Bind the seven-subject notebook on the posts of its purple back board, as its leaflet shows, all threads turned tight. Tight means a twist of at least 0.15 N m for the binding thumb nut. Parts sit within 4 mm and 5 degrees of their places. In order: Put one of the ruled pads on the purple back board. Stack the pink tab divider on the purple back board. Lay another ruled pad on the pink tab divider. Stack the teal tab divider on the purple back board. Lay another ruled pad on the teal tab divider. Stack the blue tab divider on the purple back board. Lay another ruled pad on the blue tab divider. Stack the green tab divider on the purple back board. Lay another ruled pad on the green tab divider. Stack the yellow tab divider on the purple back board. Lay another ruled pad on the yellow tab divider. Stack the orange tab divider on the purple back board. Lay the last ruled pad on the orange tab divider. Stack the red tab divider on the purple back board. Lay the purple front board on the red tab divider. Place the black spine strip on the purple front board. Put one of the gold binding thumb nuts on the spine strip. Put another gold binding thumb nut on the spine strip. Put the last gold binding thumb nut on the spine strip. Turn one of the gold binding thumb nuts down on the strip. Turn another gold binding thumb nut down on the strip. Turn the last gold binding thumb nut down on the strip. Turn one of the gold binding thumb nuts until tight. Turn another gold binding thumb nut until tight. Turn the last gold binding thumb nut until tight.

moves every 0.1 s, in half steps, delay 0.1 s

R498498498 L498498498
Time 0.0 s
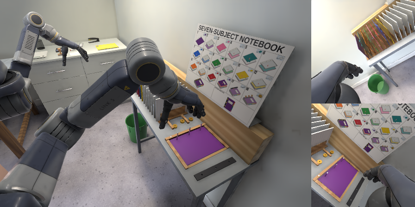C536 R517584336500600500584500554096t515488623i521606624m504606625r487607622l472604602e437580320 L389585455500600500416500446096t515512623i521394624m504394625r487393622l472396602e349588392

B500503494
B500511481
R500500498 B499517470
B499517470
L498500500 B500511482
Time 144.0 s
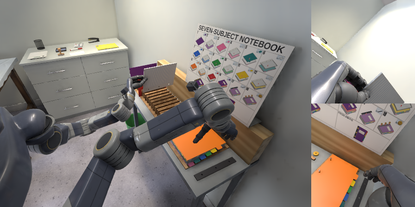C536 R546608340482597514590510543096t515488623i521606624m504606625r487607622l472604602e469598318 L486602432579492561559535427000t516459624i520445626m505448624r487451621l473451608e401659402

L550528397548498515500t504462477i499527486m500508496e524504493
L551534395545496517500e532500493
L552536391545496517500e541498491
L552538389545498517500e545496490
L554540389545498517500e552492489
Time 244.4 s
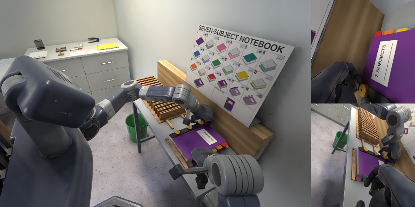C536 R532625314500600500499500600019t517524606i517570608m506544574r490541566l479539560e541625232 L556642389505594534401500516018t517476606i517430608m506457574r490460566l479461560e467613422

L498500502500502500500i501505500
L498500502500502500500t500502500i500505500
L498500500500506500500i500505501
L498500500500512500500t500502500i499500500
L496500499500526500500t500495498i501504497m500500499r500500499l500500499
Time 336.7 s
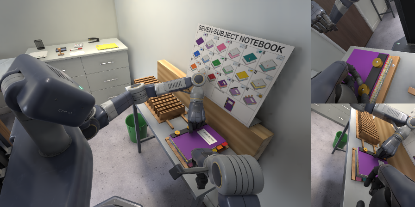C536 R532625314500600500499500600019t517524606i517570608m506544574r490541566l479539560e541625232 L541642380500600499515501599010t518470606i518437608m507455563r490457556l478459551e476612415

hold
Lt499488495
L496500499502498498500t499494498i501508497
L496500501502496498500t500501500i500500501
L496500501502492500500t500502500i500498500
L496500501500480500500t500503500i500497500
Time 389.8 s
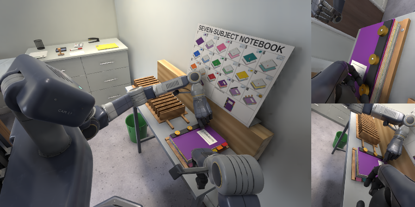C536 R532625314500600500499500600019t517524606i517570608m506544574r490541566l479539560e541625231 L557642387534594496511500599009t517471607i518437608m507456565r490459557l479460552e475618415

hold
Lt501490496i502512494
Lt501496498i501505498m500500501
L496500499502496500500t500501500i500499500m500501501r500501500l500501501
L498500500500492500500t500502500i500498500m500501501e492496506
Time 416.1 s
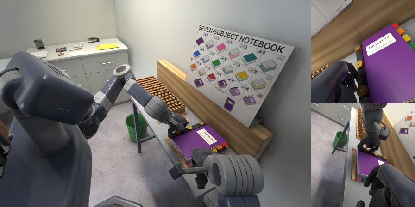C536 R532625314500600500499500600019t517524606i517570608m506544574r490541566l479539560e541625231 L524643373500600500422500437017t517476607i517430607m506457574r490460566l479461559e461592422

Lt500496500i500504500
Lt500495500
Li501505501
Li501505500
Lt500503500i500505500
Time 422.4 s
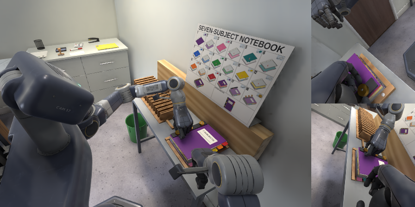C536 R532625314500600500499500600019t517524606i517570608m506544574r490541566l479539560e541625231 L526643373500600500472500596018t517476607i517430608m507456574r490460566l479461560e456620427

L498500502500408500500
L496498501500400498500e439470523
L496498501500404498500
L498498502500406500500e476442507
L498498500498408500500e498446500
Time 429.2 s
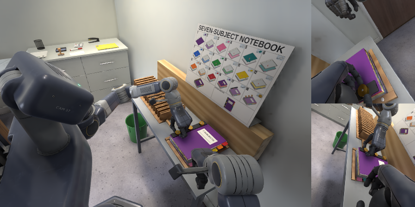C536 R532625314500600500499500600019t517524606i517570608m506544574r490541566l479539560e541625231 L526643373500600500452500588015t523475607i517433609m507457565r490459557l478460552e453622428

Lt496501500i500497499m500500506r500501504l501501505
Lt496500499m500500506r500501506
Lm499500505l500500503
Lr499499503l500500502
L500496500t499500500r500500502l500500502
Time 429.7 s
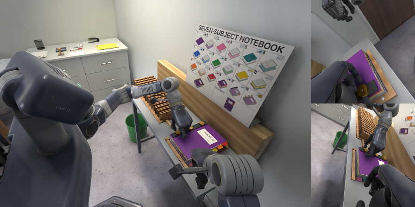C536 R532625314500600500499500600019t517524606i517570608m506544574r490541566l479539560e541625231 L525643373500600500455500589018t518476606i517430608m506457573r491460564l479461557e453622428

L500488500500496500500r500500502
L503480503500488500500e497482503
L520476511500468500500e495474505
L540478521500448500500e497472503
L559490528500434500500e504468501
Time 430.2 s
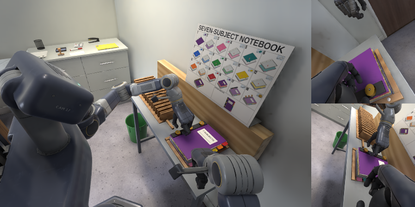C536 R532625314500600500499500600019t517524606i517570608m506544574r490541566l479539560e541625231 L529639375500600500440500580018t517476606i517430608m506457574r490460566l479461559e453618429

L563502531500432500500
L544512522500448500500
L522520511500468498500
L507520504500484498500
L500514500500492498500
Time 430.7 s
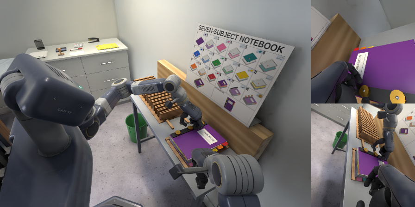C536 R532625314500600500499500600019t517524606i517570608m506544574r490541566l479539560e541625231 L541641381499600500410500544018t517476606i517430608m506457574r490460566l479461559e453613429

L498508500
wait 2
Lt500499500i500501500
Lt500495500i500505500
hold
Li500505500
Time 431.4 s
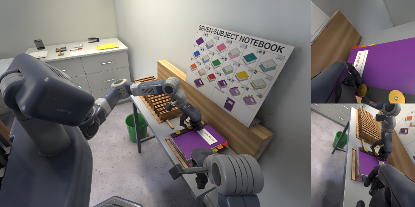C536 R532625314500600500499500600019t517524606i517570608m506544574r490541566l479539560e541625231 L541643381500600500409500542014t517474606i517432608m506457574r490460566l479461559e453614429

Li501505500
Lt500503500i501505500
Lt500502500i500501500
Lt501496498i501505497m500500499r500499499l500500499
Lt501489496i502510494m501500497r500500497l501500497
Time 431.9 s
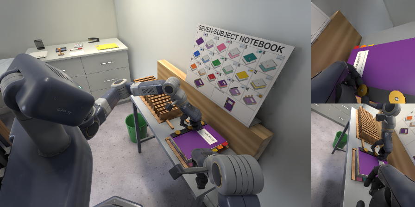C536 R532625314500600500499500600019t517524606i517570608m506544574r490541566l479539560e541625231 L541643381500600500409500542011t517473606i518437608m506457573r490460566l479461559e453614429

Lt501489496i502511494
Lm500500497r500500497
L498498500500508500500t501489496i502513494m500500497r500500497l501500498
L498498500500518500500m500500497l500500498
L498498498500542500500t500489495m500500497r500500497l500500498e518510492
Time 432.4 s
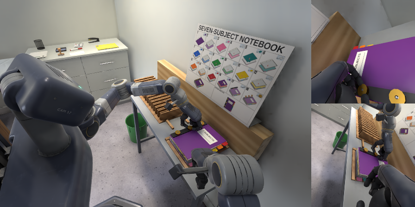C536 R532625314500600500499500600019t517524606i517570608m506544574r490541566l479539560e541625231 L541643381500600500411500546009t518471606i518437608m506457569r491460562l479461556e453615429

L498500498502570500500m500500497r500500497l500500498
L498500498500588500500t500488495i503514493m500500497l500499498
L498500498500592500500t498488494i503515492m500500497r499499498l500499498e559506466
L497500497500568500500m500499498
L498500500500530498500t495487494r500499498l500499499
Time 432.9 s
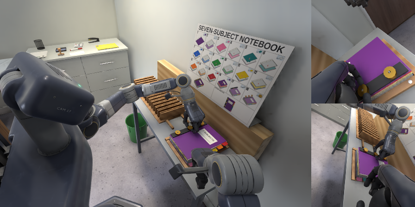C536 R532625314500600500499500600019t517524606i517570608m506544574r490541566l479539560e541625231 L541643380500600500461500592009t522471607i518437609m506457564r490460558l479460552e463618424

L500500502500508498500
L500500502
Lt496488495i502514492m500499499r500499499l500499499
Lt497494497i501507496r500499500
L502500502500498500500t501500500i501500500m500501500r500500501l500500501
Lt500502500i500498500m500501501r500501501l500501501
L500500502500496500500t500503500i500497500
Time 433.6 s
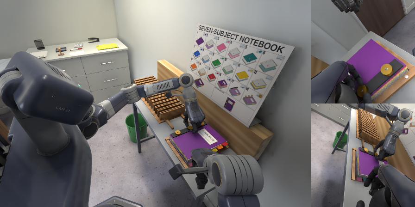C536 R532625314500600500499500600019t517524606i517570608m506544574r490541566l479539560e541625231 L541643380500600500468500595010t523471607i518436609m506456563r491459557l478459552e466618422

L500500502502476500500t499505501i499496500
L498500502502444500500t497506500i499494499m500500503r500500502l500500502
L496498501500424500500t496503499i499496499m500500506r500500504l501502503e448496529
L496498501498420498500t496500499m500500506l501501505
L498498500498440498500t497499500m500500506r499499504
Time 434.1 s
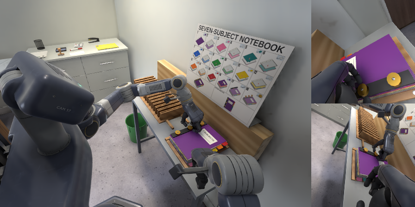C536 R532625314500600500499500600019t517524606i517570608m506544574r490541566l479539560e541625231 L541643381500600500425500566019t519477606i517430608m506456569r491459561l479461555e456617428

Lm500500505r499500504l500500503e486488507
L500498500500494500500r500500503
L498498500r500500502l500500502
Lr500500502
Lt499499500i500501500
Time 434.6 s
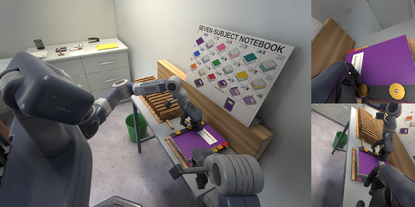C536 R532625314500600500499500600019t517524606i517570608m506544574r490541566l479539560e541625231 L541643381500600500417500556018t517477607i517430608m506456574r490459565l478461559e454615428

Lt500495500i501505500
hold
Li501505500
Lt500498500i500505500
Lt500501500i500505500
Lt500502499i500501499
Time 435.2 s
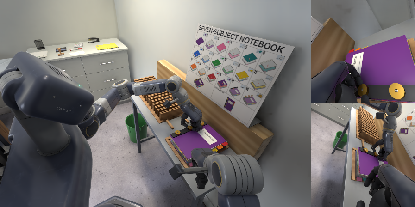C536 R532625314500600500499500600019t517524606i517570608m506544574r490541566l479539560e541625231 L541643381500600500418500557011t517472607i518436608m506456574r490459566l478461559e454615428

Lt500496498i501505497m500500499r500500498l501500499
Lt501490496i502510495m500500497r500500497l501500497
Lt501487495i502512494
Lm500500497r500500497
L498500500500518500500t502487495i503515493m500500497r500500497l500500498
L498500500500546500500m500500497l501500498
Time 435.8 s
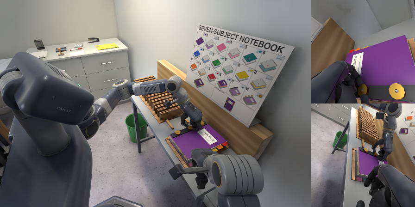C536 R532625314500600500499500600019t517524606i517570608m506544574r490541566l479539560e541625231 L541643381500600500418500557009t517471606i518437608m506456571r490459563l479460557e454615428

L498500498500564500500t500487494m500500497r500500497l501499498
L499500496500568500500m500500497l500499498
L497502495500570500500e549494472
L497502497500570500500i503515491m500500497r500499497l500500498
L498502500500552500500
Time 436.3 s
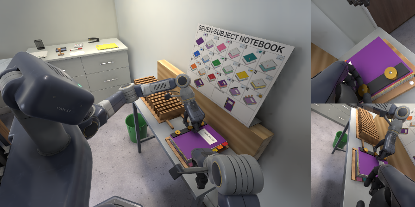C536 R532625314500600500499500600019t517524606i517570608m506544574r490541566l479539560e541625231 L541643381500600500460500592009t523471607i518437609m507456566r490460559l479459553e464617423

hold
Lt494487494m500499498r500499499l500499499
hold
L498500500
Lr499499499
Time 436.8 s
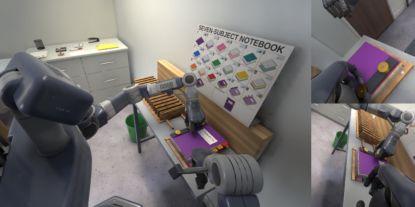C536 R531625314500600500499500600019t517524606i517570608m506544574r490541566l479539560e541625231 L541643380500600500481500598009t523470607i520438608m507455563r490458557l478459551e469617420

L500500500
hold
hold
L498500500
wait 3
L504500501t497492496i501510495
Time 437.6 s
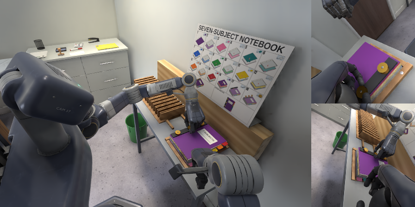C536 R532625314500600500499500600019t517524606i517570608m506544574r490541566l479539560e541625231 L540642380500600500481500598009t521470607i520438608m507455562r490457556l478459551e469617421

L506502501t499498499i500502499
L506502501500498498500t500501500i500499500
L506502501500492500500t499503500i499497500
L503502503500468500500t499505501i500496500
L502500502500448500500t498505501i500494500m500500501r500500501l500500501
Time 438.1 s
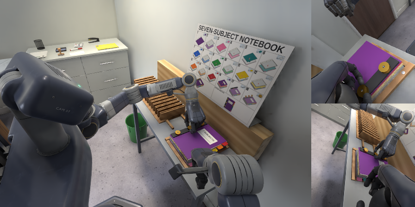C536 R532625314500600500499500600019t517524606i517570608m506544574r490541566l479539560e541625231 L541643380500600500476500597012t522472607i520436608m507455562r490457556l478459551e469617420

L498498502500462500500t496506500i499494500m500501505r500500503
Lt496502499i498496499m500501506r500501503l501502505
Lt497500499i498499499m500500506r500502506l500501503
Lm500500506r500501504l501503504
Lt499496500i499504500m500500506r500501506l501501505
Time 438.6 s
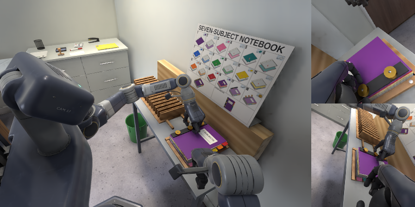C536 R532625314500600500499500600019t517524606i517570608m506544574r490541566l479539560e541625231 L542643381500600500455500590019t518477607i518430608m507456569r490459561l478460555e464618424

Lt500495500i500505500
Li500505500
Lt500497500i500505500
Lt499502500i500505500
Lt500500499i501502499
Lt500494497i501507496m500500497r500500497l500500498
